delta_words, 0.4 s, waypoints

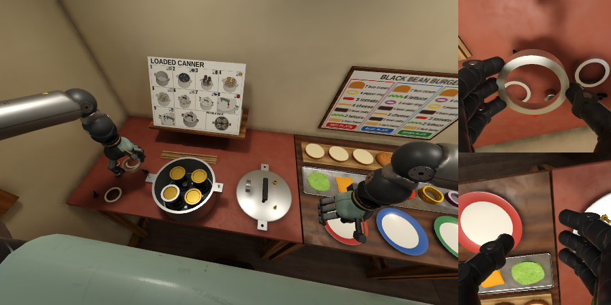R 341 581 175, 0 100 1, -98 0 22, 45, tips 0 -30 145, 23 32 147, 0 32 147, -23 33 147. L -408 609 403, -5 100 6, -56 2 -83, 66, tips 0 40 145, 23 -38 147, 0 -43 147, -23 -37 146. Base. Camera 1590, 0 80 60, 100 0 0

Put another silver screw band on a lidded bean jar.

R right 0 tipaway 0 close 1t500500500i500500500m500500499r500501500 L right 146 up 49 near 9 cw 12 close 15t500474494i500514498m500520497r500511498 B500500500
